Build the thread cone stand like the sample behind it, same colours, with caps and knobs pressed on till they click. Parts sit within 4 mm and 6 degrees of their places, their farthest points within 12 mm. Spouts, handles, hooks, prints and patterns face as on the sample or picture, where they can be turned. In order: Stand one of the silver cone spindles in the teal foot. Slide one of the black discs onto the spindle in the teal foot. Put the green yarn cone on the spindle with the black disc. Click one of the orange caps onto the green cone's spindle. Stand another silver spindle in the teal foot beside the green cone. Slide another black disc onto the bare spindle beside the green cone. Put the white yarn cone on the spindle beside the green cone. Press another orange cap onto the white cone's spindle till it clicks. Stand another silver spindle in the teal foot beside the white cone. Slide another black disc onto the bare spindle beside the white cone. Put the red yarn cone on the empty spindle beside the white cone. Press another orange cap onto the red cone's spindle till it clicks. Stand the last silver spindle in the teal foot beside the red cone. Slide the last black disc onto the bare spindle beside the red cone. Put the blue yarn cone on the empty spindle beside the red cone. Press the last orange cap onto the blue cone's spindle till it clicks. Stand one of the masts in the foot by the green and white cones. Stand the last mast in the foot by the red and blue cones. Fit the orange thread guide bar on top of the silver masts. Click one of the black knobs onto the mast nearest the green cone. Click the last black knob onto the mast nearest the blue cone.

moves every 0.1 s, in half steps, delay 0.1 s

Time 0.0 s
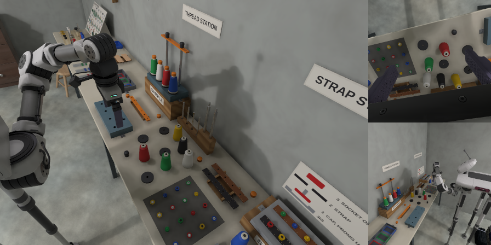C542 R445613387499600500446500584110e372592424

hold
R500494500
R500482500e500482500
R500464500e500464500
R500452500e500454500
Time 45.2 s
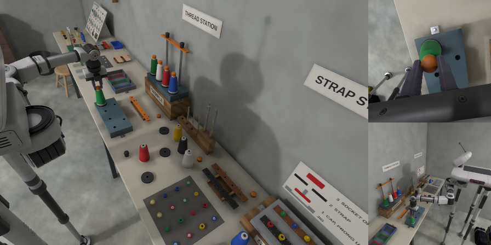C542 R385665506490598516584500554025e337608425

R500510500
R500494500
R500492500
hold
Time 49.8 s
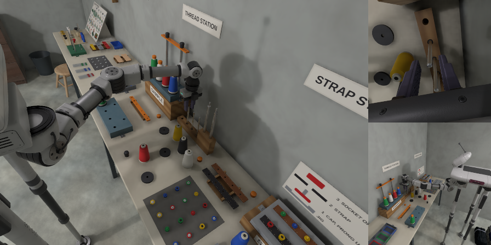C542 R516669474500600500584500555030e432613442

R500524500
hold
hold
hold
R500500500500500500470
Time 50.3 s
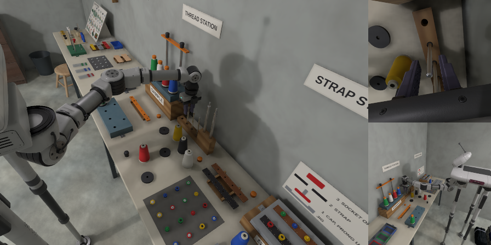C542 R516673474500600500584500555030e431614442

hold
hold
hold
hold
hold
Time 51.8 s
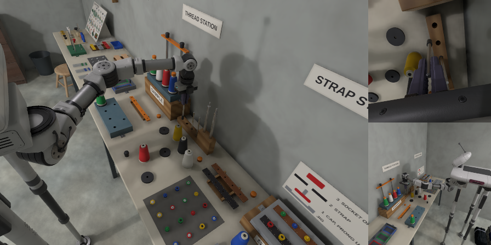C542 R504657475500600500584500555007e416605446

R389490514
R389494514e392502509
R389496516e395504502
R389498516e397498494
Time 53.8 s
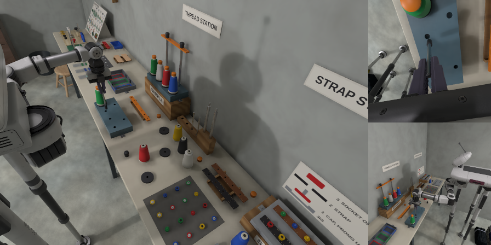C542 R396661488500600500584500555007e335609423

R500500500
hold
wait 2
R501506504
R499512508
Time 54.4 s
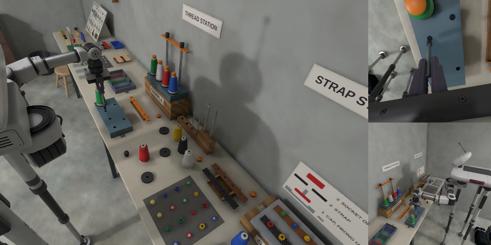C542 R396661488500600500584500555007e335609423

R499516506
R500514502
R500514500
R500512500
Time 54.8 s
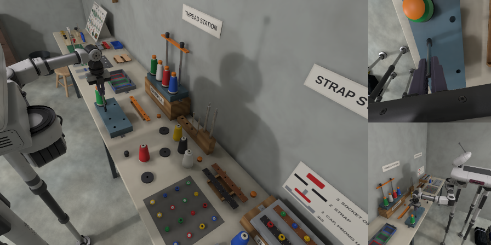C542 R396664489500600500584500555007e335610424

R500508500
hold
hold
hold
R500516500500500498500
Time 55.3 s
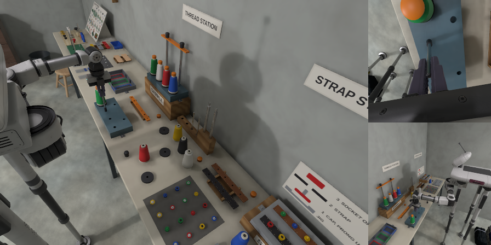C542 R396666489500600500584500555007e335611424

R500530500
R500536500
R500532500
R500520500
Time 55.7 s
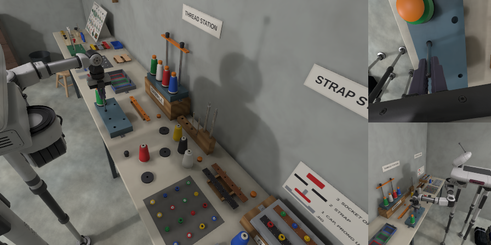C542 R396671489500600500584500555007e335613424

hold
hold
R500504500500500500519
hold
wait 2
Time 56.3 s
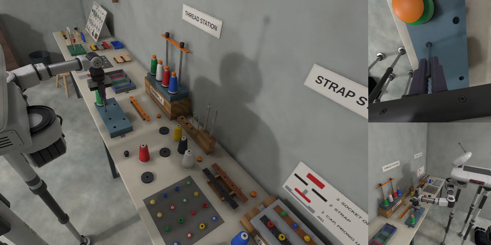C542 R396673489500600500584500555007e335614424

hold
R500502500
hold
hold
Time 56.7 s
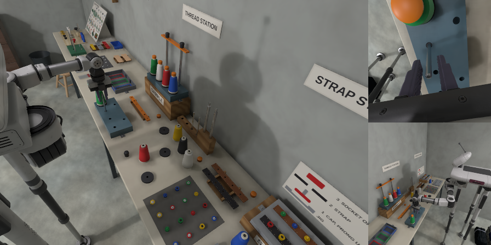C542 R396673489500600500584500555026e334615424

hold
hold
hold
hold
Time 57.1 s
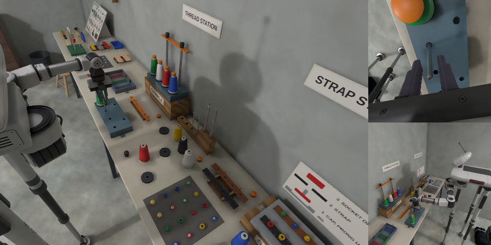C542 R396673489500600500584500555026e334615424

hold
R500474500
R500446500
R500432500500502500500
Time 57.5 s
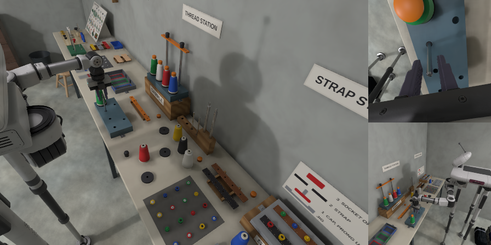C542 R396670489500600500584500555026e334614424

R506438499
R527454493504506499500
R552472487506510501500
R577492478509516503500
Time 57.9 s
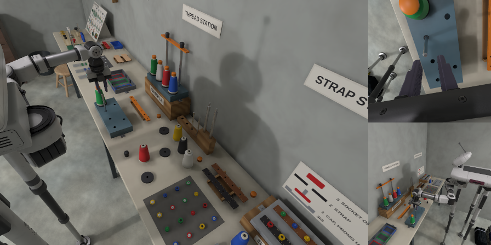C542 R399658488501600502585499552026e336607423

R595506473511520502540
R601518472513522502540
R601522472514522501540
R599528472514524501540e545510535
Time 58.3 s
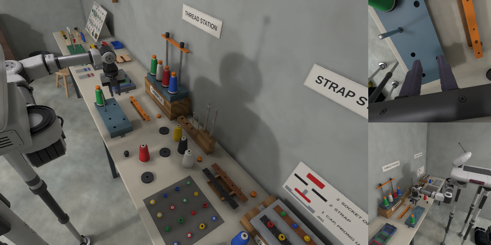C542 R419660483499600510592497539026e342606429

R599530472514526501540e549514536
R599534474514526501529
R597538475516526501500
R595540473516526501500
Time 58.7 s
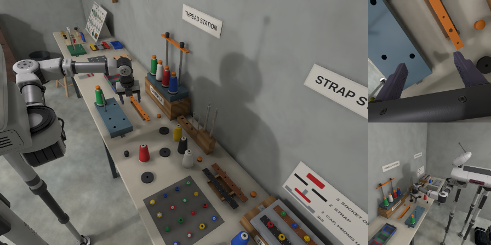C542 R440667478500598520598496521076e353608436

R595544473515526503500
R595546475514526501500
R593550473514524501500
R589554474514524501500
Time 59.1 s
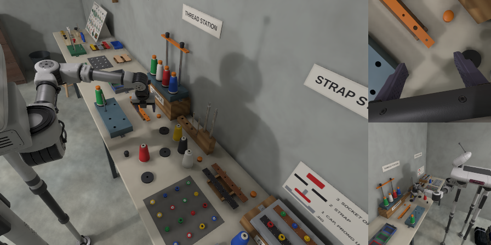C542 R460676473503595531600496502076e367610444

R585556475514522501500
R579560478513522502500
R571562479511520502500
R556556484508514501500
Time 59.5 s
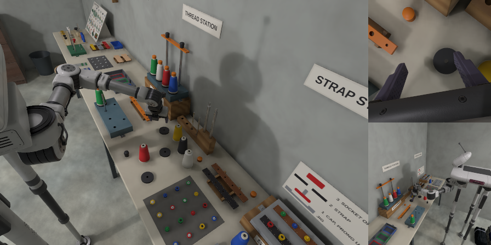C542 R477689468507592539599499485076e384615448

R536546487506510499500
R517526495
hold
hold
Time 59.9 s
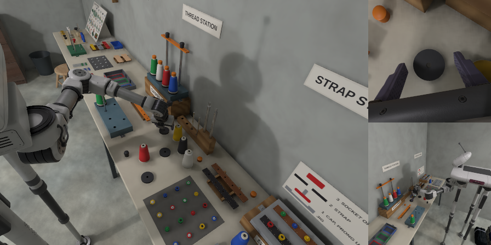C542 R484697467509590542598500479076e392621449

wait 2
R496510501
R492520503
R494526503
R498522502
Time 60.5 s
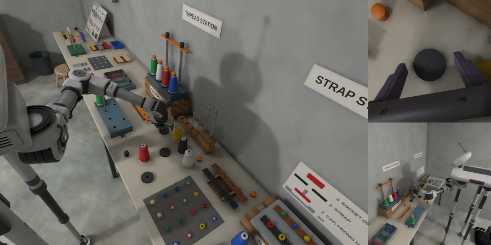C542 R483699467509590542598500479076e392622449

R500512500
hold
hold
R500500500500500500465
hold
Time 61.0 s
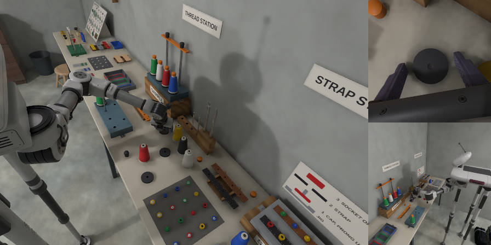C542 R483701467509590542598500479076e392623449

hold
hold
hold
hold
hold
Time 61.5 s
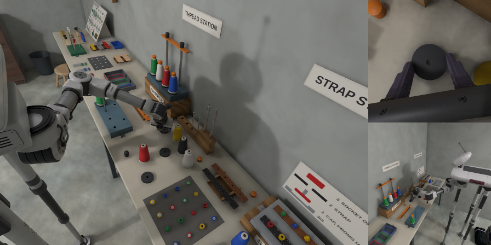C542 R483701467509590542598500479053e392623449

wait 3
R496474501500498500500
R488448502500494500500
R467426508500488500500
R446420514500482502500
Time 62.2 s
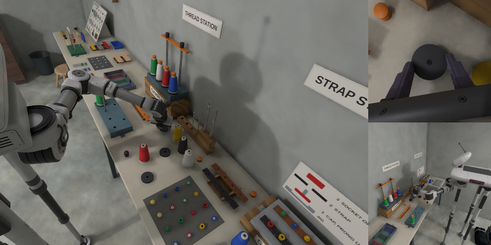C542 R482696467509590542598500481053e391621449

R428422517500478502500
R420428518500474500500
R414436519500472500500
R410440520500472500500
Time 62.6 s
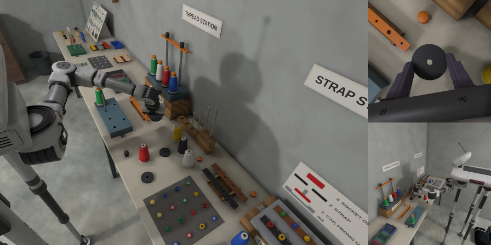C542 R466678470501590543600500499053e375609446

R406446521500472500500
R402450521500472500500
R400454522500472502500
R400456522500470502500
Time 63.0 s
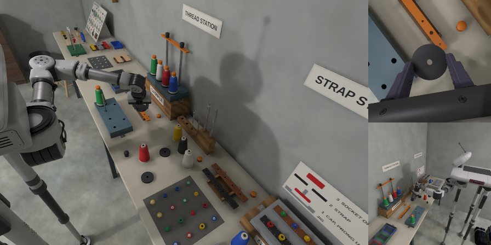C542 R448668474494590543599499517053e364604441

R400460520498470500500
R398466520498472500500
R396468520500474502500
R398472520500476502500
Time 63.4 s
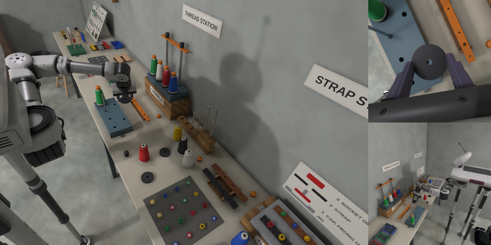C542 R427660477485591540593500537053e349599432

R404478519500478500500
R414486517500482500500
R435496513500486500500
R457504510500492502500
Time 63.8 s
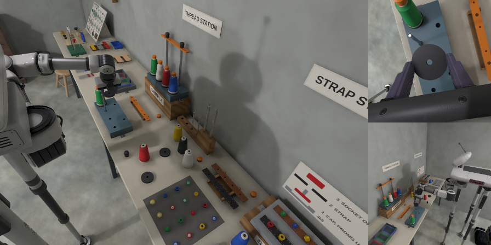C542 R407655481478590537586500551053e338597422

R479506506500496502500
hold
R500500500
hold
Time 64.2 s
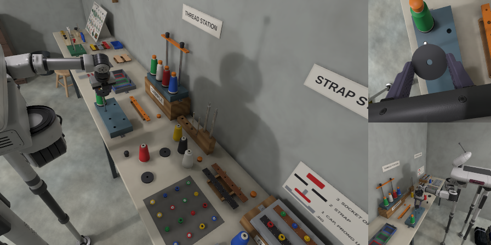C542 R401656482476590536584500554053e335598420

R498500502
R485504519
R474510535
R474516535
R482522526
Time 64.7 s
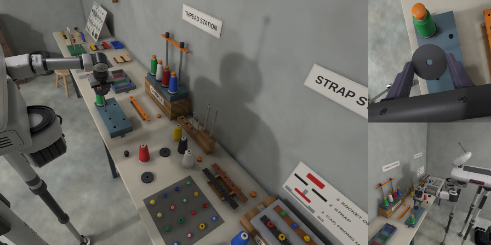C542 R397658488477590536584500554053e334599420

R492524512
R498526502
R502540500
R500558500
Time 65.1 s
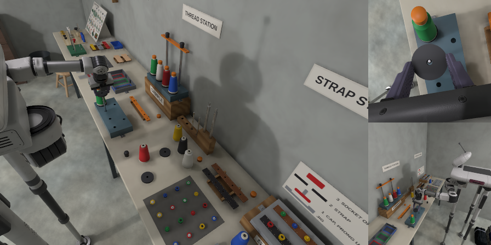C542 R396662489476590536584500554053e334601420

R500574500
R502582500
R502584498
R502580498
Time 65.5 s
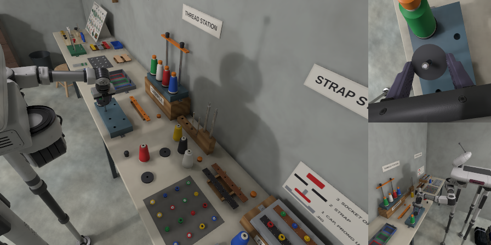C542 R396678489476590536584500555053e334608422

R502566498
R502548500
R502524498
R504506497
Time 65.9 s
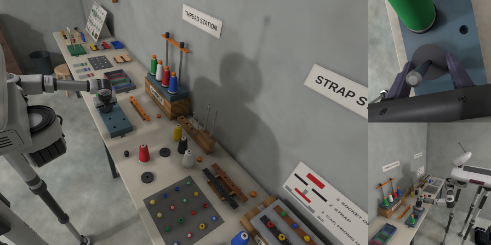C542 R395691490476590536584501555053e335616424

R504500497
hold
R504500497500500498517
hold
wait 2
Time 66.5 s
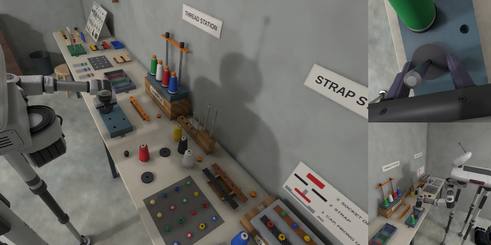C542 R396691489476590537584500555061e335616424

hold
hold
hold
R500472502
R498442502
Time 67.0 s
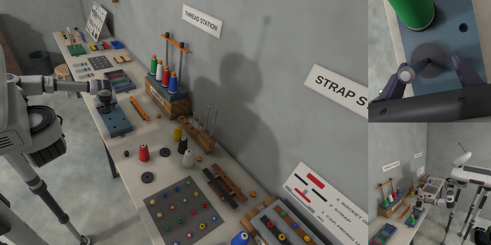C542 R396691489476590536584500555070e335616424

R498414500
R498404498
R498408500
R502422500
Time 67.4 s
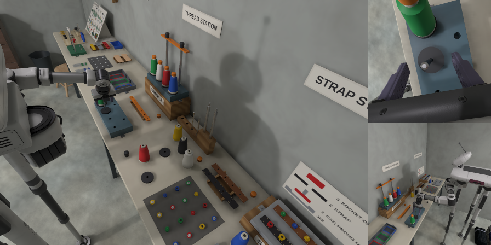C542 R396673489477590536584500555070e334606421

R513440492498500500500
R529456481496500499500
R555470464495500497500
R578482448493500495500
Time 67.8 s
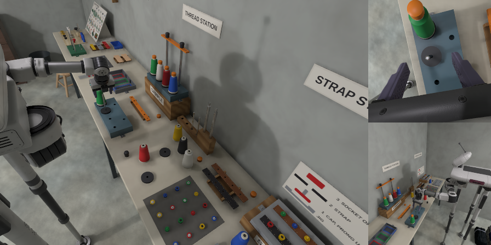C542 R400661486477591535584500555070e336600422

R589492440493500495500
R591496439493500495500
R590500437491500495500
R590502437491500495496
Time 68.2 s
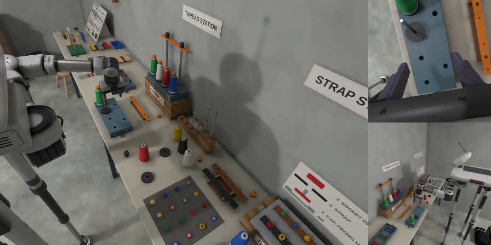C542 R416659476480593531584500554070e343599428

R590504437491500495500
R590506437491500494500
R592506437491500494500
R592508437491500494500
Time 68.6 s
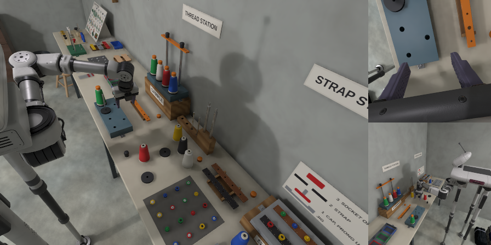C542 R438660461484596524584500555066e360599438

R592508437491500494500
R590510437491500494500
R590510437489500494500
R590510437489500494500
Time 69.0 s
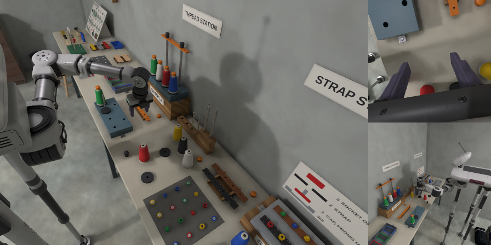C542 R455662450488597519584500555066e373600443

R590512437491500494500e587520519
R590514437491502494500
R590514437491502494500
R590514437491500494500
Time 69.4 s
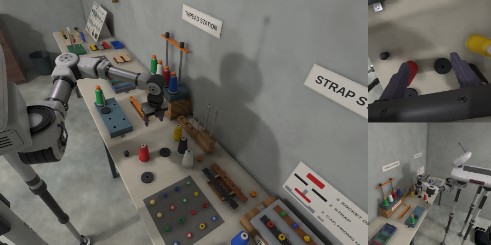C542 R477664435492599511584500554066e396604448

R590516437491500494500
R590516437491500495500
R588518438493500495500
R587522440493500495500
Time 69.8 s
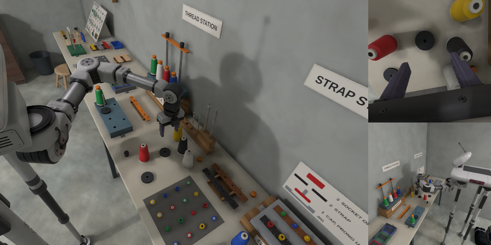C542 R496667422496600505584501555066e416607446

R581524443493500495500e582528481
R574524448495500495500
R556524462495500495500
R538520475
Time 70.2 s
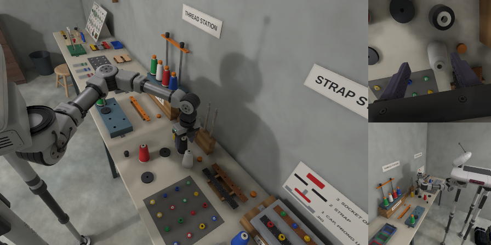C542 R513672411499600501584500555066e431612442

R518512489
hold
R500500500
hold
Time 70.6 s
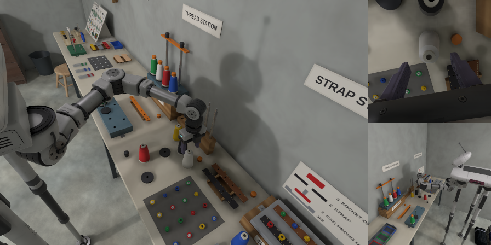C542 R517675408500600500584500555066e433613442

R500504500
R498518502
R497536505
R497548505
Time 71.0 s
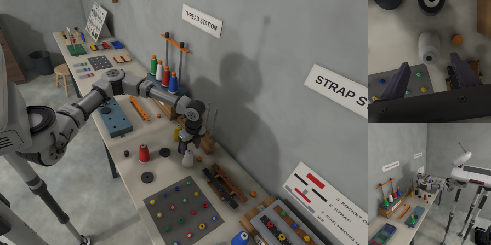C542 R516678409500600500584500555066e433615442

R498550500
R498544498
R500534500
R500520500
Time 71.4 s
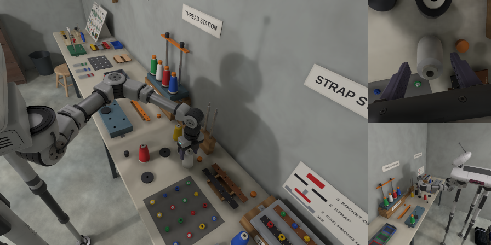C542 R516687409500600500584500555066e433618442

hold
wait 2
R500498500500500500472
hold
R500500500
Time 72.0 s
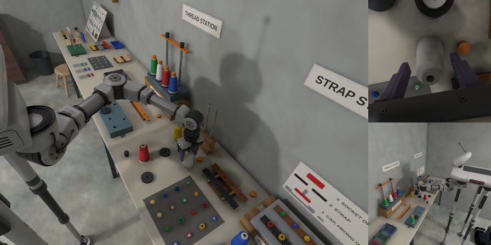C542 R516688409500600500584500555066e433620442

hold
hold
hold
hold
R500500500500500500494
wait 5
R496478503
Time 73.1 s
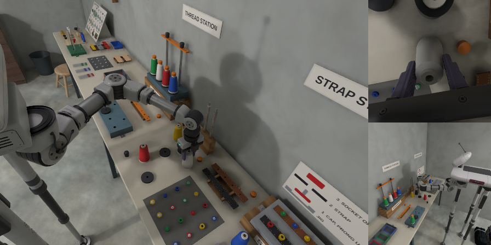C542 R516688409500600500584500555042e433620442

R489456506
R466440516
R441436525
R423438536e419470523
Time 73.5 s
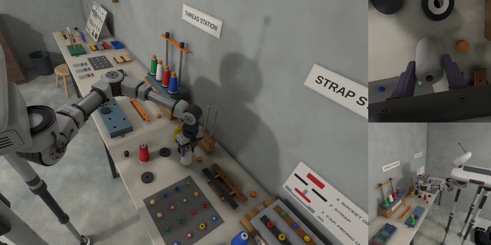C542 R513681410500600500584500554042e430616443

R416444541e405480523
R413450546e402480517
R411454548
R409460551
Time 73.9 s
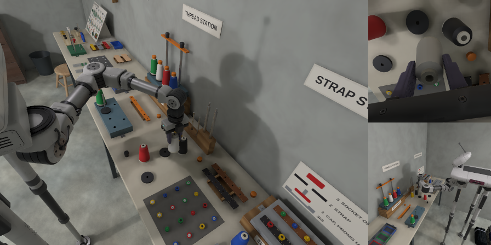C542 R496669418500600500584500554042e411610448

R410462553500500500500
R410464555
R410466555
R410470556e400498483
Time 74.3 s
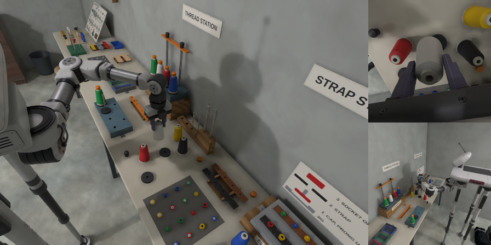C542 R477661429500600500584500554042e388606448

R411470558e403502479
R411472558e412504475
R411474558
R413476560
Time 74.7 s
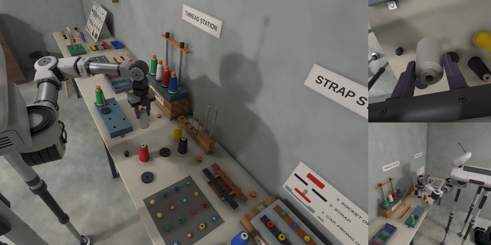C542 R457655441500600500584500554042e368606443

R412478562
R412478564
R412480564e437476456
R414480566e446472457
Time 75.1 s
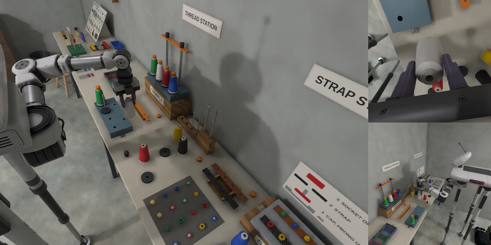C542 R439650453500600499584500554042e352607435

R414480566
R415484568
R417486570
R417488570e477476472
